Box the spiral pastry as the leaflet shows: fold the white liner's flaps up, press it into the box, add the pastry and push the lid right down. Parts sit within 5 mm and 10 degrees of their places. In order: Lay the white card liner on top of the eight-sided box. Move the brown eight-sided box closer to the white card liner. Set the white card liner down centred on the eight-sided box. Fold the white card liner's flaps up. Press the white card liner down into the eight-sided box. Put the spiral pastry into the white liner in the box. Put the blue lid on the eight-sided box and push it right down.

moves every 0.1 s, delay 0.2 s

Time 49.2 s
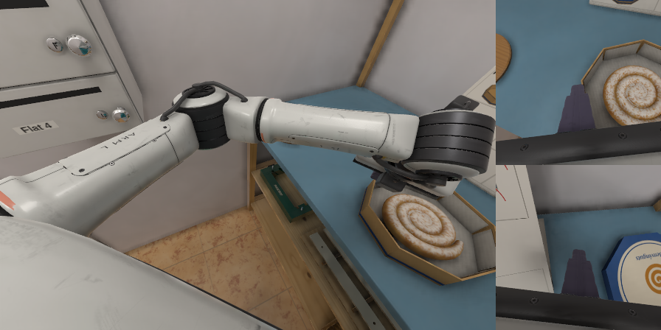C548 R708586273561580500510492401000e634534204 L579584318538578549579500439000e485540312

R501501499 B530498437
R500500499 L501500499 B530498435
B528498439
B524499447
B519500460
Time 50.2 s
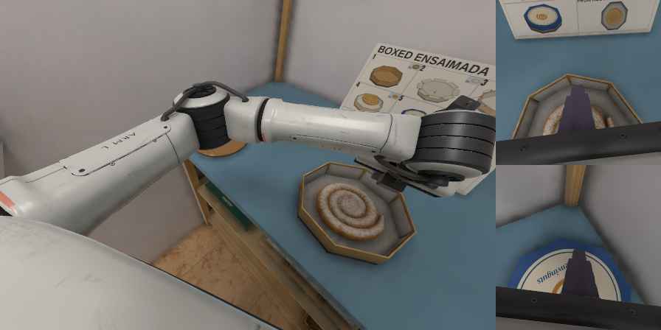C548 R708587272560580500510492401000e634534205 L579584318538579549579500439000e483540310

hold
hold
R510500499500503499500
R521500498501506497500 L499500501
R527501496502507496500
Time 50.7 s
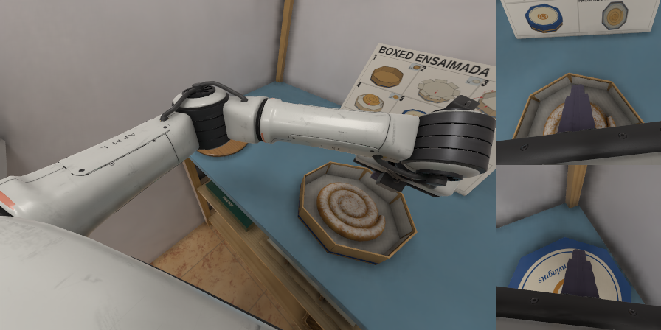C548 R709587272561580500510492401000e634534207 L579584318538579549579500439000e483540311

R530500495503508495500 L499500501
R532499494503509495500
R532499493503508495500 L500500501
R529500493503507495500
R523500494503506495500
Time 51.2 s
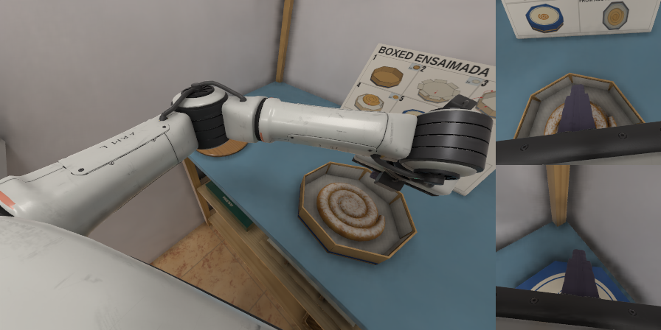C548 R726587269566575493493497400000e632535218 L578584318538579549579500439000e483540311

R513499497
R505499499500501498500
hold
hold
R500510499
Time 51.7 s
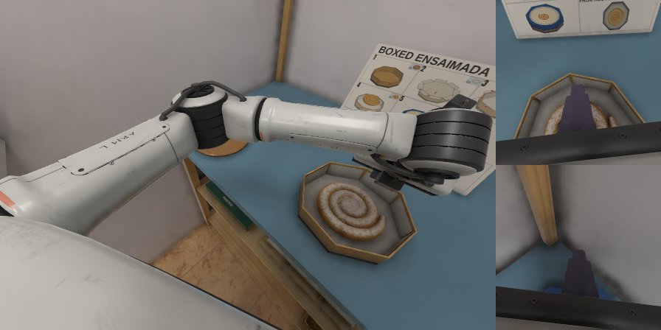C548 R733587268569572491487500401000e631536223 L578584318538579549579500439000e483540311

R500521499
R499528500
R498529501
R495525501
R492520501
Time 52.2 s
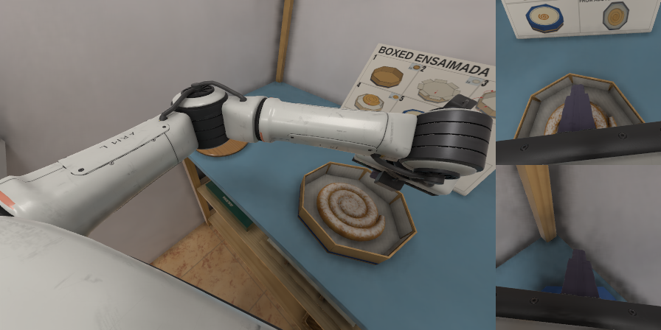C548 R732598268569571491487500401000e630541224 L578584318538579549579500439000e483540311

R487512501
R483506501
R479502502
R475502503
R473502503
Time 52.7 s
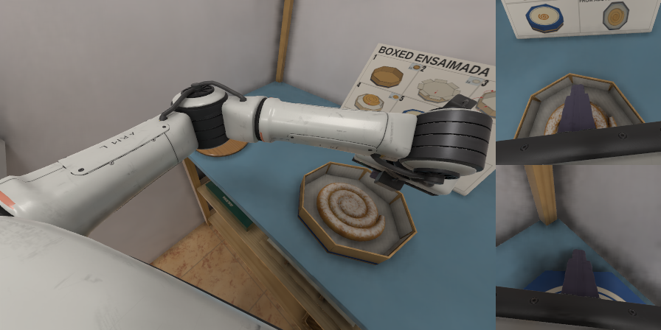C548 R726603268570571491487500401000e632542216 L578584318538579549579500439000e483540311

R472502503
R470502503
R467502503
R466502503
R467502503
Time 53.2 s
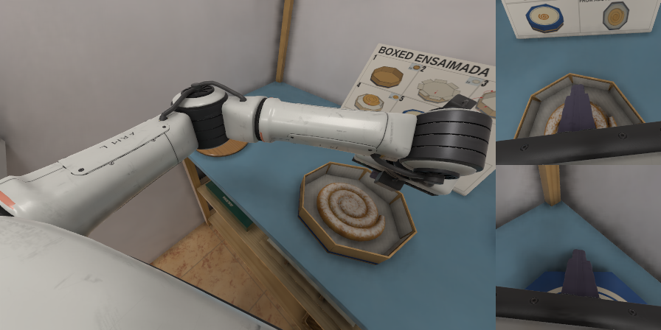C548 R709603270570571491487500401000e633541208 L578584318538579549579500439000e483540311

R467501504e501495497
R466501504
R466501504
R467501503
R470501503
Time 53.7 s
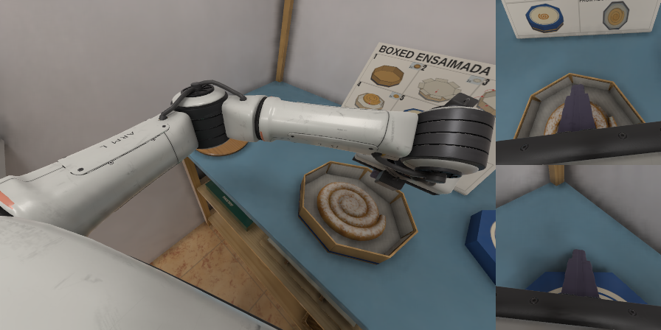C548 R690603272570571491487500401000e634539205 L578583318538579549579500439000e483540311

R472501504
R474501504
R476501503
R480502503
R485501502
